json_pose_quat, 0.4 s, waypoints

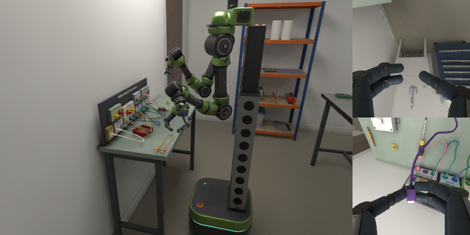R 494 -175 1206, 43 -34 -84, -10 90 -42, 10, tips 0 -15 129, 12 13 130, -12 12 130. L 252 518 1050, 13 58 -80, -98 21 -1, 26, tips 0 22 130, 12 -21 130, -12 -21 130. Base. Camera -20 1518 1544, 23 -90 -37, -97 -25 0
{"right": {"position": [0.494, -0.175, 1.206], "rotation": [0.207, -0.095, 0.953, -0.197], "gripper": 0.010, "thumb": [0.000, -0.015, 0.129], "index": [0.012, 0.013, 0.130], "middle": [-0.012, 0.012, 0.130]}, "left": {"position": [0.252, 0.518, 1.050], "rotation": [0.248, -0.598, 0.737, 0.194], "gripper": 0.026, "thumb": [0.000, 0.022, 0.130], "index": [0.012, -0.021, 0.130], "middle": [-0.012, -0.021, 0.130]}, "base": [0.000, 0.000, 0.000]}

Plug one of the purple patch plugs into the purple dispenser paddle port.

{"right": {"position": [0.555, -0.195, 1.054], "rotation": [0.109, -0.067, 0.992, -0.013], "gripper": 0.000, "thumb": [0.000, -0.004, 0.123], "index": [0.012, 0.004, 0.125], "middle": [-0.012, 0.004, 0.125]}, "left": {"position": [0.252, 0.517, 1.050], "gripper": 0.027, "middle": [-0.012, -0.022, 0.130]}}
